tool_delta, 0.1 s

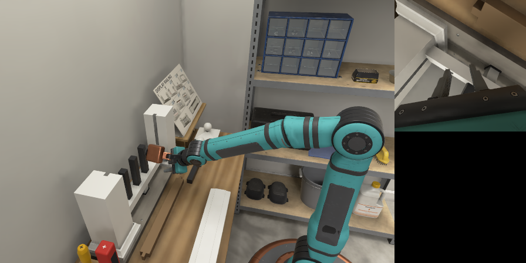R -152 782 923, -65 63 42, 11 62 -78, 39. Base. Camera 1637, -1 54 84, 100 1 0

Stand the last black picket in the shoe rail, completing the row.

R533494498492515478500
